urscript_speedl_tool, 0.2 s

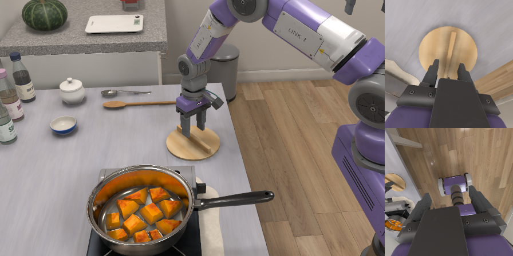R 476 362 1019, 0 100 0, 100 0 8, 94. L 4 710 934, 0 100 0, 77 0 63, 48. Camera 766, 0 60 80, 100 0 0

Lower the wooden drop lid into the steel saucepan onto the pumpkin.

speedl(in_tool([0.000, 0.000, 0.000, 0.00, 0.00, 0.00]), a=5) # right
rq_move(0) # right
speedl(in_tool([0.000, -0.002, 0.044, 0.00, 0.00, -0.03]), a=5) # left
rq_move(144) # left
